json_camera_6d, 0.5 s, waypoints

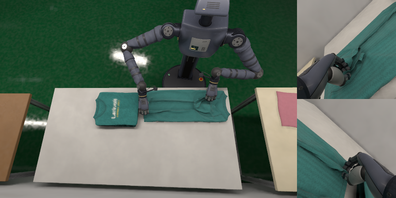R -13 99 1327, 8 57 82, 7 81 -58, 10, tips 16 36 123, 22 62 126, 5 61 126, -14 65 123, -29 66 110. L 462 -12 1323, 3 47 88, 20 -87 46, 7, tips 15 -38 123, 21 -61 125, 4 -61 126, -13 -63 123, -29 -66 110. Base. Camera 2107, -6 -34 -94
{"right": {"position": [-0.013, 0.099, 1.327], "rotation": [0.994, -0.102, -0.026, 0.068, 0.813, -0.578], "gripper": 0.010, "thumb": [0.016, 0.036, 0.123], "index": [0.022, 0.062, 0.126], "middle": [0.005, 0.061, 0.126], "ring": [-0.014, 0.065, 0.123], "little": [-0.029, 0.066, 0.110]}, "left": {"position": [0.462, -0.012, 1.323], "rotation": [-0.980, -0.160, 0.121, 0.198, -0.868, 0.456], "gripper": 0.007, "thumb": [0.015, -0.038, 0.123], "index": [0.021, -0.061, 0.125], "middle": [0.004, -0.061, 0.126], "ring": [-0.013, -0.063, 0.123], "little": [-0.029, -0.066, 0.110]}, "base": [0.000, 0.000, 0.000]}

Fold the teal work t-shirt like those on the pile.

{"right": {"position": [-0.013, 0.098, 1.327], "rotation": [0.994, -0.102, -0.026, 0.068, 0.813, -0.578], "gripper": 0.035, "thumb": [0.015, 0.022, 0.124], "index": [0.021, 0.071, 0.125], "middle": [0.003, 0.073, 0.125], "ring": [-0.013, 0.073, 0.121], "little": [-0.028, 0.074, 0.110]}, "left": {"position": [0.462, -0.012, 1.322], "rotation": [-0.980, -0.160, 0.122, 0.198, -0.872, 0.447], "gripper": 0.036, "thumb": [0.015, -0.021, 0.124], "index": [0.021, -0.072, 0.125], "middle": [0.004, -0.072, 0.125], "ring": [-0.012, -0.072, 0.121], "little": [-0.027, -0.075, 0.110]}, "base": [0.000, 0.000, 0.000]}
